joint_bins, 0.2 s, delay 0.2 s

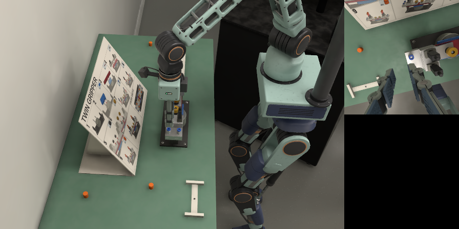R joints -46 23 -13 102 5 56 31, 416 278 201, 0 -1 -100, 0 -100 1, 28. Torso joints 418. Base. Camera 360 1154 1144, 4 -69 -73, -100 -7 1

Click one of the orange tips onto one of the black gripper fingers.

125 152 131 104 130 127 135 59 128 128 128 128
